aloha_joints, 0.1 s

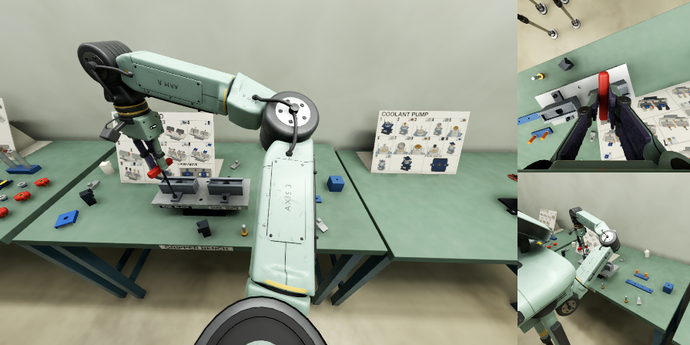R joints 14 117 -77 89 -62 102 -78, 625 298 234, 0 0 -100, 35 94 0, 15. Torso joints 620. Base. Head 1 41. Camera 240 2 538, 76 2 -65, 2 -100 0
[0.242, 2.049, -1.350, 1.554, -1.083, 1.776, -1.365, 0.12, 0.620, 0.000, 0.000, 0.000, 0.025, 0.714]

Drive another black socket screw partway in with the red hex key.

[0.242, 2.049, -1.309, 1.525, -1.085, 1.825, -1.336, 0.00, 0.620, 0.000, 0.000, 0.000, 0.026, 0.714]
